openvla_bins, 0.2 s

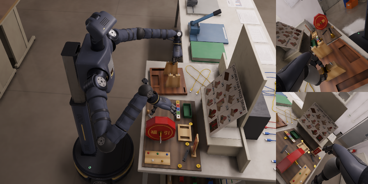R 133 109 1454, -2 69 73, 98 -13 14, 96, tips 15 -12 123, 21 106 124, 4 106 125, -13 107 122, -28 104 102. L 282 -238 2140, -8 69 72, -5 -73 68, 9, tips 16 -30 124, 16 -63 125, 7 -45 63, -10 -43 55, -22 -42 51. Base. Camera 1535, 2 -69 -73

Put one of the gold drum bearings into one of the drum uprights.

128 128 128 128 128 128 255 128 128 128 128 128 128 128 128 128 128 128 128 128 128 128 128 128 128 128 128 128 0 127 129 129 128 128 128 128 128 128 128 128 128 128 128 128 128 128 128
